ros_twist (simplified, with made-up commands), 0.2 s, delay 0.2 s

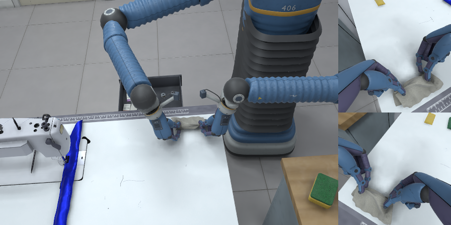R 616 -476 130, -53 41 -74, 83 7 -56, 4, tips 17 27 145, 15 57 142, 6 35 74, -9 32 65. L 609 -383 131, -47 -47 -74, -83 -6 56, 0, tips 17 -28 145, 16 -45 141, 6 -35 73, -9 -33 63. Camera 1383 -429 1148, -64 -6 -77, -3 100 -5

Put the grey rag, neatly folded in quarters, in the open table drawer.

right_twist: {linear: {x: 0.000, y: 0.000, z: 0.000}, angular: {x: 0.00, y: 0.00, z: 0.00}}
right_gripper: {position: 0.034}
right_thumb: {thumb_x: 0.000, thumb_y: 0.000, thumb_z: 0.000}
right_index: {index_x: -0.003, index_y: 0.029, index_z: 0.003}
right_middle: {middle_x: -0.001, middle_y: 0.002, middle_z: 0.013}
right_ring: {ring_x: 0.000, ring_y: 0.000, ring_z: 0.000}
left_twist: {linear: {x: -0.002, y: 0.001, z: 0.001}, angular: {x: 0.00, y: 0.00, z: 0.00}}
left_gripper: {position: 0.012}
left_thumb: {thumb_x: 0.000, thumb_y: 0.000, thumb_z: 0.000}
left_index: {index_x: -0.003, index_y: 0.006, index_z: -0.002}
left_middle: {middle_x: 0.001, middle_y: 0.002, middle_z: 0.008}
left_ring: {ring_x: 0.000, ring_y: 0.000, ring_z: 0.000}
